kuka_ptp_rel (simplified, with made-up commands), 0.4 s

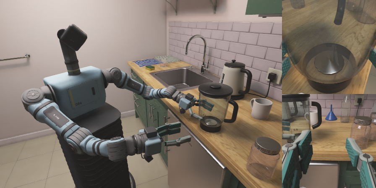R joints 56 -16 58 62 -62 -60, 605 120 152, 40 92 -6, 92 -40 0, 56. L joints 14 49 107 26 -45 26, 556 422 69, 96 9 -27, 10 -100 0, 120. Torso joints 269. Camera 877 -283 545, -69 58 -43, 67 74 -7

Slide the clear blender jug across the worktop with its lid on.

R: PTP_REL {A1 0.05, A2 0.02, A3 -0.14, A4 0.07, A5 0.04, A6 -0.07}
L: PTP_REL {A1 0.55, A2 -0.25, A3 -0.57, A4 0.72, A5 -0.27, A6 -0.93}
